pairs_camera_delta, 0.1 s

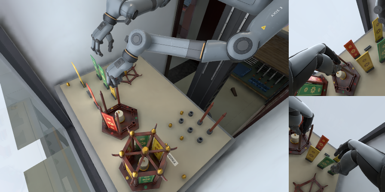R -196 -224 769, -2 61 79, -80 46 -38, 34, tips 17 22 124, 26 72 125, 6 72 124, -13 41 67. L -128 -61 700, -8 62 78, 84 -38 39, 2, tips 17 -37 123, 24 -56 125, 6 -54 124, -13 -42 57. Base. Camera 748, 4 -61 -79

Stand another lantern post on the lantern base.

R: position x=+1 y=+0 z=-1 grip=+1 thumb thumb_x=+0 thumb_y=+0 thumb_z=-1 index index_x=+0 index_y=+0 index_z=+0 middle middle_x=+0 middle_y=+0 middle_z=+0 ring ring_x=+0 ring_y=+0 ring_z=+0 | L: position x=+0 y=+1 z=+2 rotation rx=+0.3 ry=-0.4 rz=+0.2 grip=-2 thumb thumb_x=+2 thumb_y=-14 thumb_z=-5 index index_x=-1 index_y=+9 index_z=-3 middle middle_x=+0 middle_y=+7 middle_z=-4 ring ring_x=+0 ring_y=+1 ring_z=+1 | base forward=+0 left=+0 turn_left=+0.0
